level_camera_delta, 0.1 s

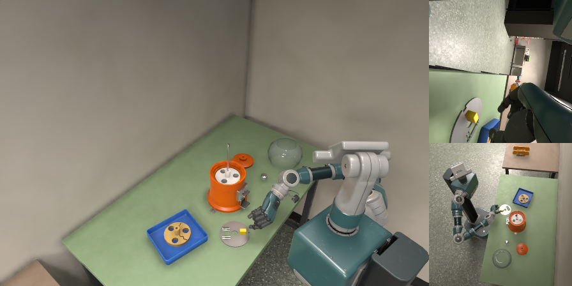R 136 976 756, -80 60 0, 0 0 -100, 18, tips 15 23 124, 15 70 125, 6 44 74, -10 40 66, -21 39 60. Base. Camera 1910, -1 61 79, 100 1 0

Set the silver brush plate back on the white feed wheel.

R495510500500501500501t500500500i500500500m500500500l500500500 B500500500
